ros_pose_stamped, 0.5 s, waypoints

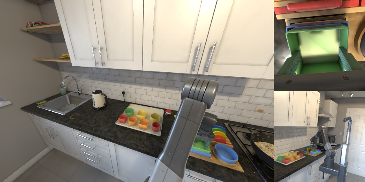R 483 -293 71, 1 0 -100, -6 -100 0, 80. Base. Camera -79 23 691, 88 25 -40, 27 -96 0
pose: {position: {x: 0.4825, y: -0.2926, z: 0.0710}, orientation: {x: 0.999, y: -0.032, z: 0.003, w: 0.001}}
gripper: {position: 0.0803}
base: {forward: 0.0000, left: 0.0000, turn_left: 0.000}

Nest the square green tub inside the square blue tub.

pose: {position: {x: 0.4828, y: -0.2925, z: 0.0560}, orientation: {x: 0.999, y: -0.032, z: 0.004, w: 0.001}}
gripper: {position: 0.0703}
